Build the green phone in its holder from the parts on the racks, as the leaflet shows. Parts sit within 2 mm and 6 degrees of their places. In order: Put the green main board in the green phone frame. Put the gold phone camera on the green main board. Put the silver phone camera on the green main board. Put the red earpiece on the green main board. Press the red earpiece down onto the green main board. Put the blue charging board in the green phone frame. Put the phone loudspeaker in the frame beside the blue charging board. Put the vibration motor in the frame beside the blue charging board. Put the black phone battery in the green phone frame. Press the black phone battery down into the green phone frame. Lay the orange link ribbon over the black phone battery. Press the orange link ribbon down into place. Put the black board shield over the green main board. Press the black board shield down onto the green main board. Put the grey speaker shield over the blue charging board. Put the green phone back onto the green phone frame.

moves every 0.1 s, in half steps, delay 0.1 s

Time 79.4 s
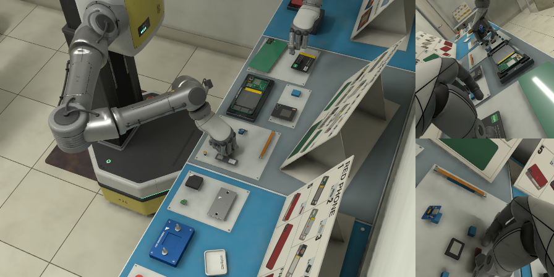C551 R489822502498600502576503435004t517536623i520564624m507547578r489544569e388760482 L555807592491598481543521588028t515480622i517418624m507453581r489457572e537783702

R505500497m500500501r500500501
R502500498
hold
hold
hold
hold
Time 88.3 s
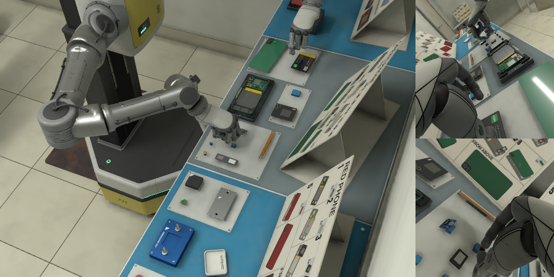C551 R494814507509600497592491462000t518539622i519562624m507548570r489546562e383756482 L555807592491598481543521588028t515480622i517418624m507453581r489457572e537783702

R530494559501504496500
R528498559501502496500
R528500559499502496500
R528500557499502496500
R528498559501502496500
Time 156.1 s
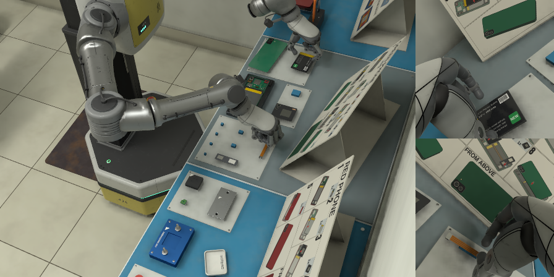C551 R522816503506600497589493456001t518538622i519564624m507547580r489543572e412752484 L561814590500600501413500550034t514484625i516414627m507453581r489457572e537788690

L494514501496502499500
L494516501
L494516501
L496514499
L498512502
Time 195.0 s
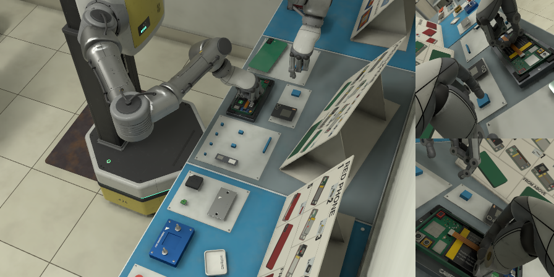C551 R513817550514599508592490462000t518543622i520558624m507548570r489546562e427758487 L554809571500600500544500590039t513487628i516412630m507453580r489457572e540773677

Rt500499500i500502500m500499505r500499506
Rt499496500i499504500m500500505r500498509
Rt499495500i499505500m500500504
Ri499504500
Rm499500502
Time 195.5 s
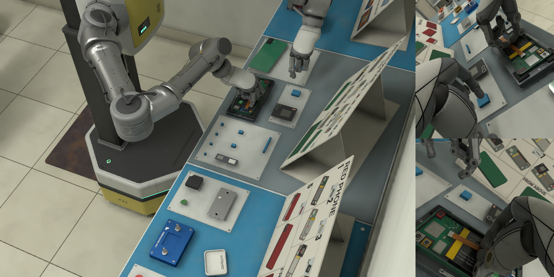C551 R513817550514599508592490462000t518540622i519561624m507547575r490543570e427758487 L554809571500600500544500590039t513487628i516412630m507453580r489457572e540773677

Rm499500502
Rm500500502
Rm500500502
Rm500500502
Rm500500502
Ri500499500
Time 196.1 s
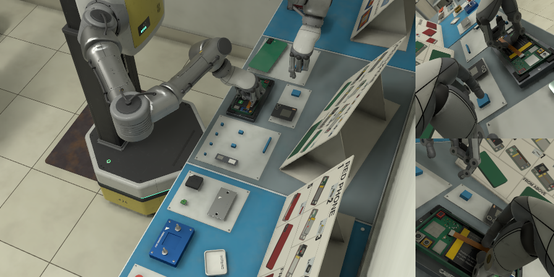C551 R513817550514599508592490462001t518539622i519564624m507547579r490543571e427758487 L554809571500600500544500590039t513487628i516412630m507453580r489457572e540773677

Rt500498500i500502500
R495500505501500504500t499496500i499505500
R491498507503500508500t500498500i500503500
R487498508505500511500t499496500i499505500
R487500508505500511500i500503500
R489500509t499495500i499504500
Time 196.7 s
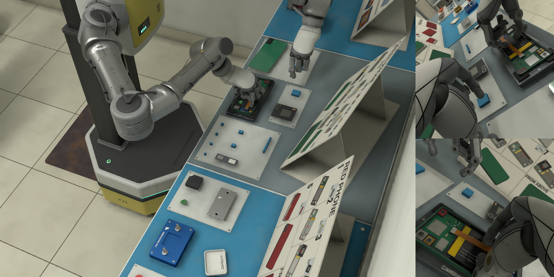C551 R512817550509599510592496461006t517535622i518568624m507547580r490543571e427757488 L554809571500600500544500590039t513487628i516412630m507453580r489457572e540773677

R489500509t500498500i500501500
R487500508t499495500i499503500
R489500509t500498500i500501500
R491502509t499495500i499504500
R491502507t499493500i499506500
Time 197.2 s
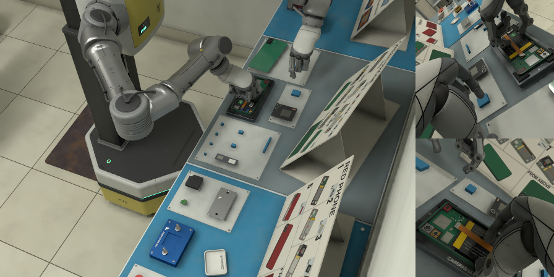C551 R509817552506599511592498461014t516529622i517573624m507547580r490543571e427756488 L554809571500600500544500590039t513487628i516412630m507453580r489457572e540773677

Rt498490500i499509500
Rt498490500
Rt499495500
R497500504t500499500
hold
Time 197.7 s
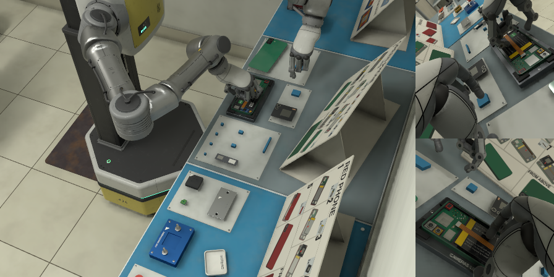C551 R508817552506599511592499461030t514518622i516582624m507547580r490543571e427757487 L554809571500600500544500590039t513487628i516412630m507453580r489457572e540773677

hold
R497498504
R497496504
R493496507
R491498509
R490500511
R491502509
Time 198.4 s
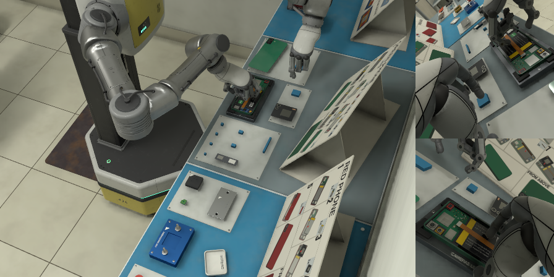C551 R507816553506599511592499461030t514519622i516582624m507547580r490543571e427756488 L554809571500600500544500590039t513487628i516412630m507453580r489457572e540773677

hold
R495504503
R497504504
R499504504
R499504504
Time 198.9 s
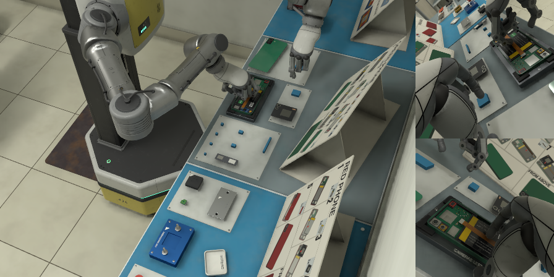C551 R506817554506599511592499461030t514519622i516582624m507547580r490543571e427756488 L554809571500600500544499590039t513487628i516412630m507453580r489457572e540773677

hold
hold
hold
Ri500500499
hold
R497502504
hold
Ri500500501
R497500504
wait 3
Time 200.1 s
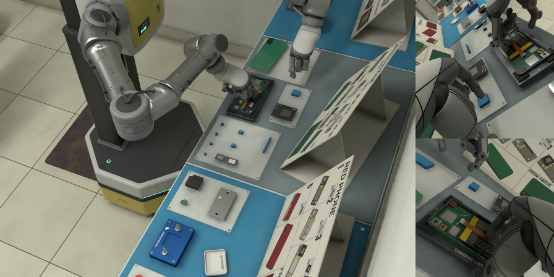C551 R506817554506599511592498461030t514519622i516582624m507547580r490543571e427757488 L554809571500600500544499590039t513487628i516412630m507453580r489457572e540773677

hold
R500500502500498500500i500501500
hold
R500500502500498500500
R500500502500496500500
R500500502
R500502502500498500500i500499500
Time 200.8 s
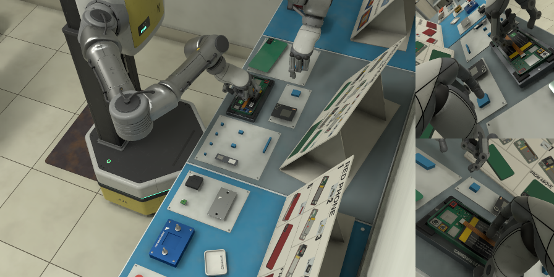C551 R507817553506599511593498464030t514519622i516583624m507547580r490543571e427757487 L554809571500600500544500590039t513487628i516412630m507453580r489457572e540773677

R500502502
R500500502500498500500
hold
hold
hold
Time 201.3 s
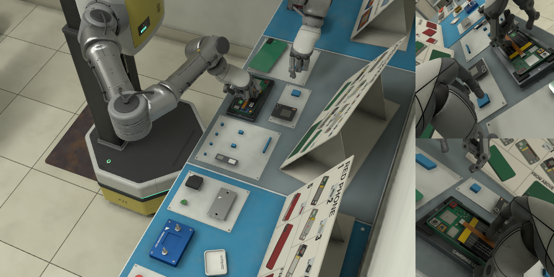C551 R507817553506599511594498465030t514519622i516582624m507547580r490543571e426757487 L554809571500600500544500590039t513487628i516412630m507453580r489457572e540773677

R497498504
R496496501
R487496494
R478496483
R473498478
R475500478
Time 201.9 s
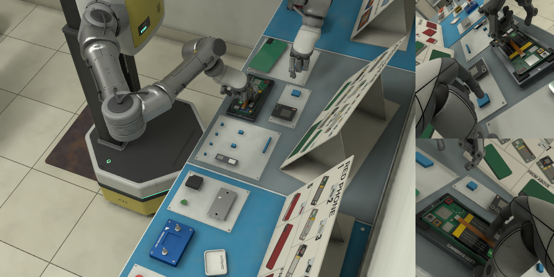C551 R504816550506599511594498465030t514519622i516582624m507547580r490543571e422755486 L554809571500600500544500590039t513487628i516412630m507453580r489457572e540773677

R484504486
R491506495
R496506501
R498504502
hold
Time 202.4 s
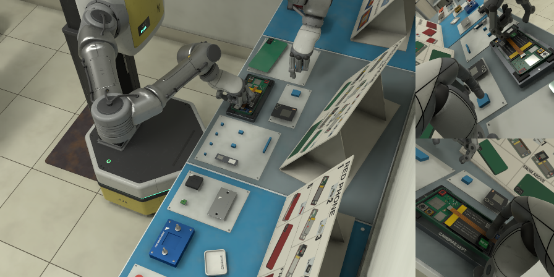C551 R501817547506599511594498465030t514519622i516582624m507547580r490543571e416755484 L554809571500600500544500590039t513487628i516412630m507453580r489457572e540773677

R497502504
Ri500501500
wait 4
R500500502
hold
R502500502
hold
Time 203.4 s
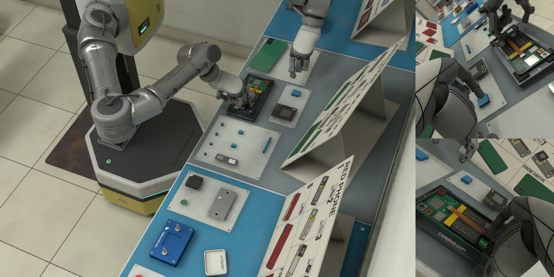C551 R501817547506599511594498465030t514519622i517583623m507547580r490543571e416755484 L554809571500600500544499590039t513487628i516412630m507453580r489457572e540773677

hold
R501502504
hold
R500500502
hold
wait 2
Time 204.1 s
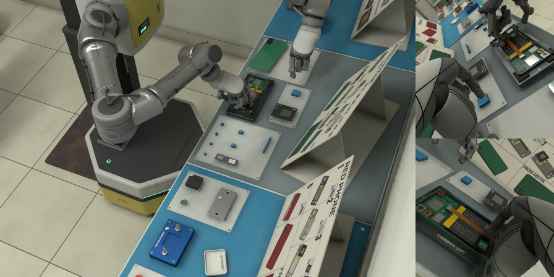C551 R502817547506599511594498465030t514519622i516583623m507547580r490543571e416755484 L554809571500600500544499590039t513487628i516412630m507453580r489457572e540773677

hold
R497500504500498500500
R498500502500496500500i500499500
R500502502500496500500
R500502502500496500500
R500500502500496500500
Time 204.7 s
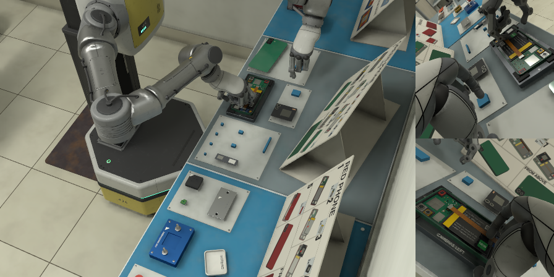C551 R502817546506599511595498468030t514519622i516582623m507547580r490543571e416755484 L554809571500600500544499590039t513487628i516412630m507453580r489457572e540773677

R500500502500496500500i500501500
R498500502500496500500
hold
R498500502500498500500
hold
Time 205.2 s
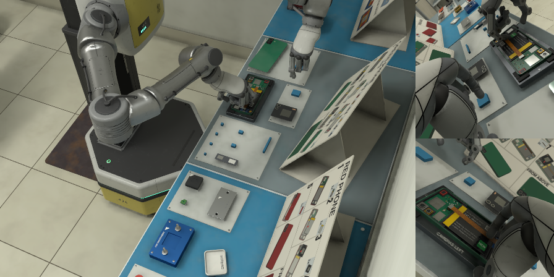C551 R502817546505599511596498471030t514519622i516583623m507547580r490543571e415755484 L554809571500600500544499590039t513487628i516412630m507453580r489457572e540773677

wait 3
R499498504
R499496504
R499494506
R508494517500502500500
R518494533500504500500e559510514
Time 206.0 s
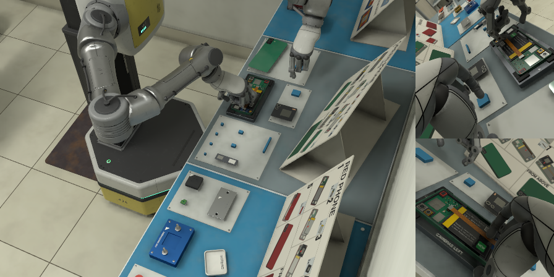C551 R503816546505599511596498471030t514519622i516583623m507547580r490543571e415754484 L554809571500600500544499590039t513487628i516412630m507453580r489457572e540773677

R528496548500506500500
R534500559500508500500
R538504562500510500500
R534502557500508500500
R524504544500506500500
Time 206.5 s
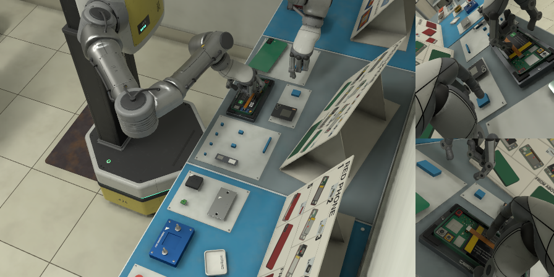C551 R511816558506599512594499465030t514519622i516583623m507547580r490543571e433756490 L554809571500600501544499590039t513487628i516412630m507453580r489457572e540772677

R514506528
R506506515498502500500
R501506506
hold
R496504501
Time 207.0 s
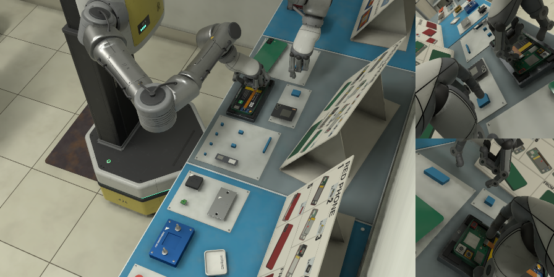C551 R515817564506599511592499462030t514519622i516583623m507547580r490543571e442758495 L554809571500600500544500590039t513487628i516412630m507453580r489457572e540772677

hold
hold
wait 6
R495500505
hold
hold
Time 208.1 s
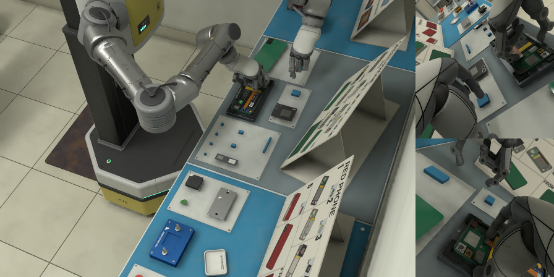C551 R515817564506599511592499462030t514519622i516583623m507547580r489543571e442759494 L554809571500600500544500590039t513487628i516412630m507453580r489457572e540772677

R495502503
hold
R495500503
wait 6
R495502503
hold
R495502505
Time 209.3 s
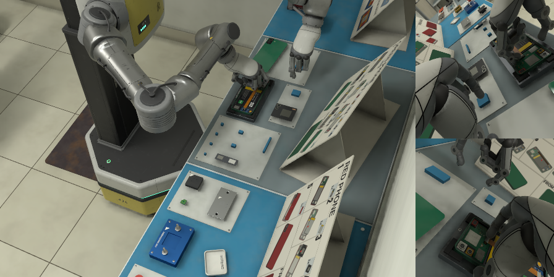C551 R514817564506599511592499462030t514519622i516583623m507547580r490543571e442759494 L554809571500600500544500590039t513487628i516412630m507453580r489457572e540772677

Ri500499500
hold
R495500503
hold
Ri500498500
hold
Ri500497500
hold
hold
hold
Ri500497499
hold
Ri500496499
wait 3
R495500505
Ri500496499
Ri500495499
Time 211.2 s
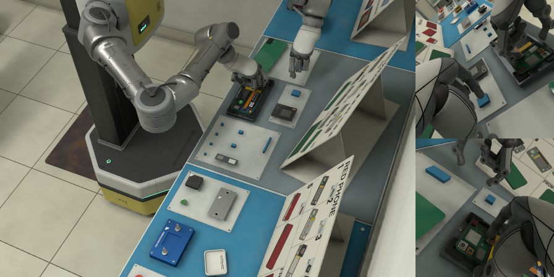C551 R514817565506599511592499462030t514519622i516584624m507547580r490543571e442758494 L554809571500600500544500590039t513487628i516412630m507453580r489457572e540772677

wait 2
R497500504
R500500502i501494499
R500500502
R500498502
R500496502i500496499
R500494502i500501500
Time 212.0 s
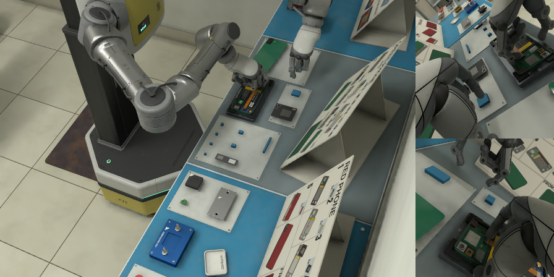C551 R515817564506599511592499462028t514519622i517580623m507547580r490543571e442758494 L554809571500600500544500590039t513487628i516412630m507453580r489457572e540772677

Ri499504501
hold
R497500504
Ri500501500
hold
R493500505
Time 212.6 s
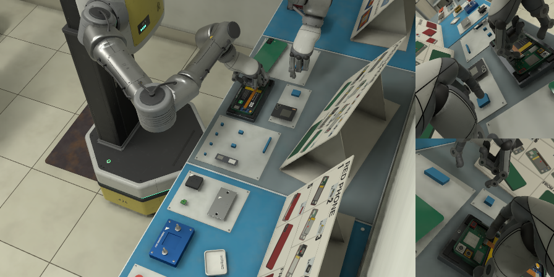C551 R515816564506599511592499462030t514519622i516582624m507547580r489543571e442758494 L554809571500600500544500590039t513487628i516412630m507453580r489457572e540772677

R489500507
R487502508
R489504507
R493504505
R495506503
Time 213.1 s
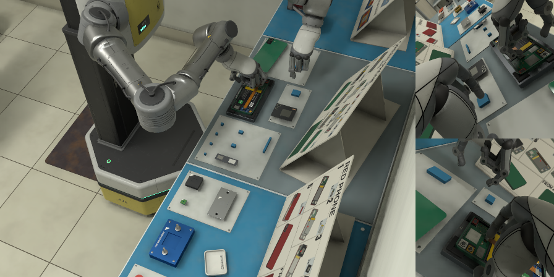C551 R513816565506599511592498462030t514519622i516583624m507547580r489543571e442758494 L554809571500600500544500590039t513487628i516412630m507453580r489457572e540772677

hold
R497504504
R497504504
hold
R497498504
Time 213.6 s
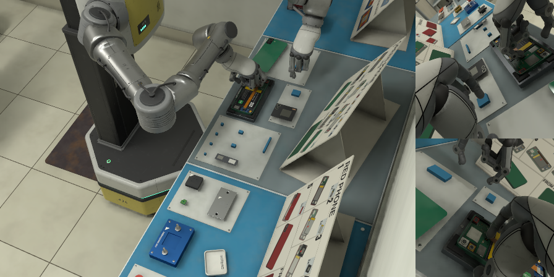C551 R513817565506599511592498462030t514519622i516583623m507547580r489543571e442759494 L554809571500600500544500590039t513487628i516412630m507453580r489457572e540772677

R496494501
R495492495
R490490486
R478492469
R471496451
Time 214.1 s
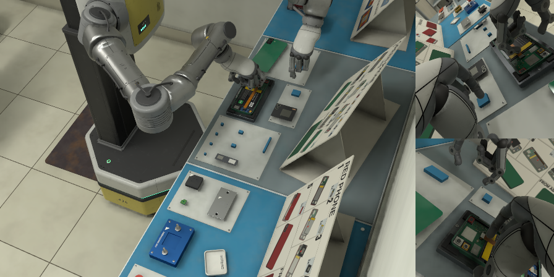C551 R511815563506599511592499462030t514519622i516583624m507547580r490543571e440757493 L554809571500600500544500590039t513487628i516412630m507453580r489457572e540772677

R464498438
R465500436
R466502441
R469504447
R479506465
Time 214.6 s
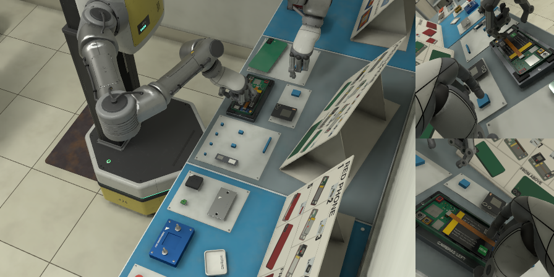C551 R503815546506599511592499462030t514519622i516583624m507547580r490543571e419753485 L554809571500600500544500590039t513487628i516412630m507453580r489457572e540772677

R488508482
R495510495
R498508502
R499506504
R499504504
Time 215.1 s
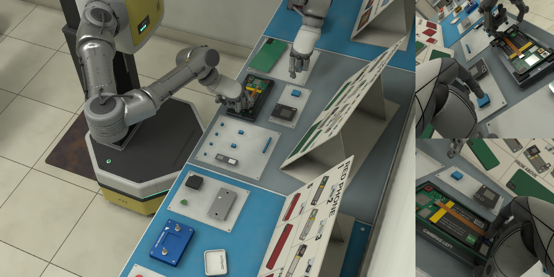C551 R500817542506599511592499462030t514519622i516583623m507547580r490543571e412753483 L554809571500600500544499590039t513487628i516412630m507453580r489457572e540772677

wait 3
R497498504
R497492504
R498486502
R498482500t500502500i500498500
R498482498500506500500t501505500i501495500
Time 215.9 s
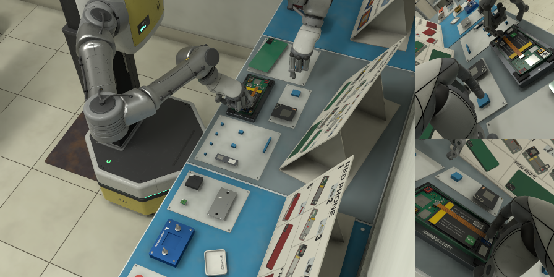C551 R500816542506599511592499462030t514519622i516583624m507547580r490543571e412752483 L554809571500600500544499590039t513487628i516412630m507453580r489457572e540772677

R499482496500514500500t501508500i501492500
R495482491500522502500t501510500i501490500
R494482485499526504500t501509500i500495500
R493484479497528504500t501504500i501495500
R493490475498528502500t500500499i500499500
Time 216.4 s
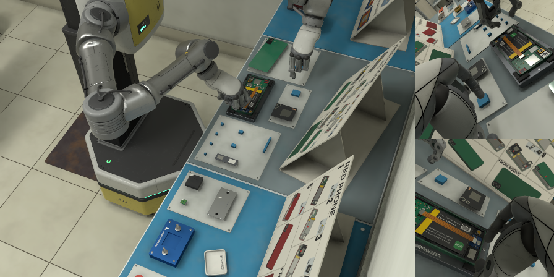C551 R500811538506599510586500449014t516530622i518572624m507547580r489543571e412749484 L554809571500600500544499590039t513487628i516412630m507453580r489457572e540772677

R494494473498528502500t500503499i501495499m500500499r500500499
R492496473497530504500t500501500i500499500m500500501r500500501 L496500499t501498498i500501498
R492496473497530504500t500501500i500498499m499500500r499500500 L495500495t501496497i500503497
R494498473498528502500t500504500i500496499m500500497r500501498 L493500491t500496500i500504500m500500499r500500499
R492500473498528502500t500500501i500500501m500500501r500500501 L491500489498500500500t500501500i500501499m500501500r500500499
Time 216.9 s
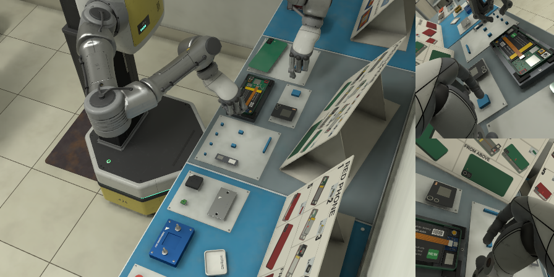C551 R498809530507600507568501427010t517532622i518569623m507547580r489543571e414748484 L553809571500600500544500590036t514485626i517413628m507453580r489457572e540772676

R492500473497530504500i500501501m500500501r500500501 L490500484t500499499r499500500
R494498473497530504500m500500502 L488500482t500497500i500503498m500500499r500500499
R494498473498528502500t500499500 L489500480t500500499i499500499m500499500r500500501
R492500473498528502500 L487500478t499500500i500501500
R492500473497528504500 L487500476t500496499i501504499m500500499r500500499
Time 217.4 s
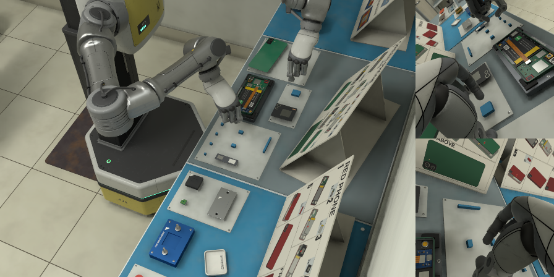C551 R497808521506600504546501411009t517532623i518569624m507547580r489544571e415748484 L551809565500600500544500590032t514483626i516417626m507453580r489457571e540772672

R494500473497528504500 L488500474t500499500i500499500m500501500r501500500
R494500473498528502500 L486502474498500500500t500497500i500502499m500500499r500500499
R492500473498530502500 L484502471t500502498i500498499m500500501r500500501
R492500473498530502500 L486502472t500500499i500501499
R494500473498528502500e529498508 L484502471t500502499i500498500
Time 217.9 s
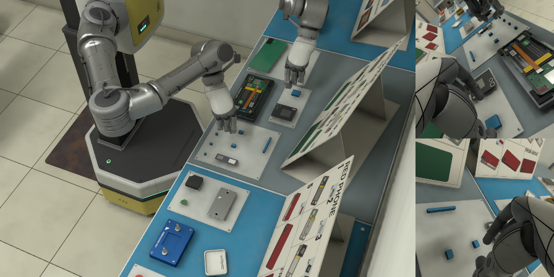C551 R495808513505600501520500402010t517532622i518569624m507547580r489544571e417748485 L548809558500600499544501590029t514481625i517418625m507453579r489457571e539772665

R492502473497528504500e531486510 L484504471
R492500473497528504500e531486510 L484504469498500500500
R494500473498528502500e531490510 L484506469
R494502471498530502500e533490511 L484506469
R494504473498528502500e535490511 L486508472
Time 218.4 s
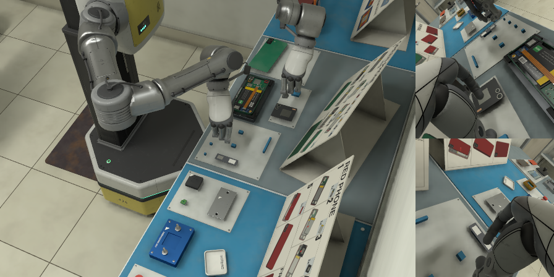C551 R493809504503600499493499400010t517532622i518569624m507547580r489544571e418743486 L545810548500600499544501590032t514483624i517416625m507453580r489457571e537773656

R493504475498528502500e537492511 L486508474498500500500
R493504475497528504500e538494514 L485508476
R493508475499528504500e538496514 L485510476
R495510475500528502500e540500514 L485510476
R495510481498524502500 L487510478
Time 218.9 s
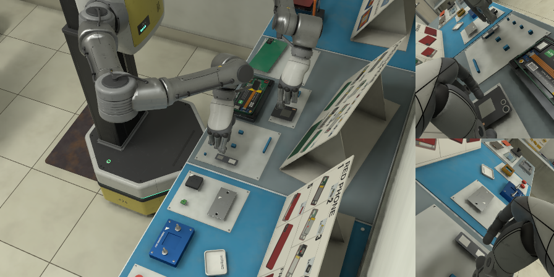C551 R491810496499600497467497406010t517532622i518569624m507547580r489544571e421738488 L541813540499600499544502590032t514483624i517416625m507453580r489457571e534773649

R496512487498516502500e541508512 L488510482
R497516492500508500500 L491510489
R497518495e533510509 L495510495498500500500
R496518499 L496508499
R498512502498500500500 L495506503
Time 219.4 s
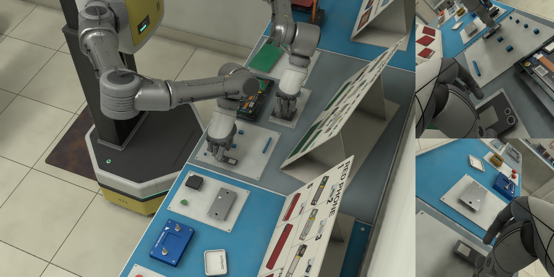C551 R490814491498600497454497411010t517532622i518569624m507547580r489544571e423736489 L539816535499600498545502590032t514483624i517416625m507453580r489457571e532774644

R498510502
L497502504
R497504504
hold
R499500504
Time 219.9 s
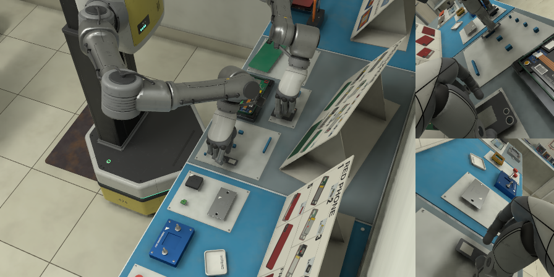C551 R490817491498600496454496411010t517532622i518569624m507547580r489544571e424737489 L539817535499600498545502589032t514483624i517416625m507453580r489457571e532775644

hold
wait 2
L499502504
L499506504
L499508506
L497510506
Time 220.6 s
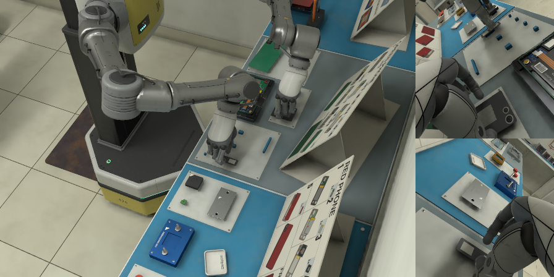C551 R490817491498600496454496411010t517532622i518569624m507547580r489544571e424737489 L539818535499600498545502589032t514483624i517416625m507453580r489457571e531775644

R497500504 L497508504
L497506504
L497504504
L497504504
hold
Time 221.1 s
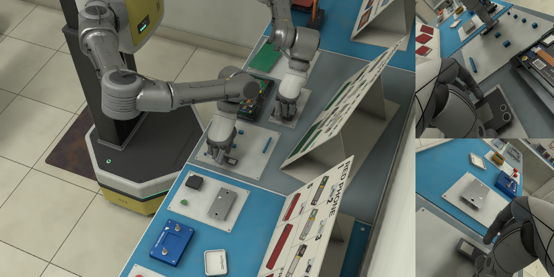C551 R490817491498600496454496411010t517532622i518569624m507547580r489544571e424737489 L539819535499600498545502589032t514483624i517416625m507453580r489457571e531776644

hold
Lt500499500i500501500
Lt500495499i500504499m500500498r500500498
Lt500494499i500505499m500500496r500500497
Lt500495499r500500497
Li501504499m500500497r500500497
Lt500496500i501505499m500500497r500500497
Lt500495500m500500497r500500497
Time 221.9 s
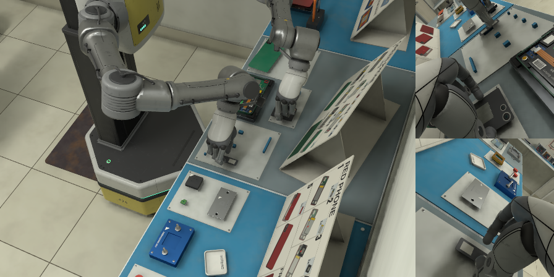C551 R490817491498600496454496411010t517532622i518569624m507547580r489544571e424737489 L539819535499600498545502589029t515480623i516418625m507453576r489456568e531776644

Lm500500497r500500497
Lt500495499m500500497r500499497
hold
Lt500495499m500500497r500499497
hold
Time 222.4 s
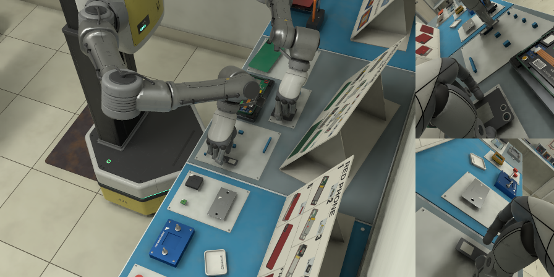C551 R490817491498600496454496411010t517532622i518569624m507547580r489544571e424737489 L539819535499600498545502590029t515480623i517418625m507453571r489456563e531776644

L497498506
L497496506t500495499i501506498m500499498r500498499
L497494504
L497492504
Lt500495498i500506498
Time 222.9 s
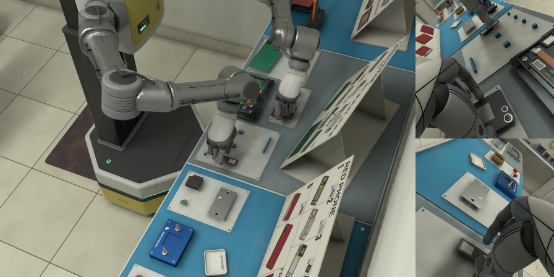C551 R490817491498600496454496411010t517532622i518569624m507547580r489544571e424737489 L539819535499600498545502590027t515479623i517419624m507452568r489454560e531776645

Lt500494499i500505499
Lt500495499i500504499
Lt500495500i500504500
Lt500500501i500500502m500501513r500503511
Lt500498501i500502502
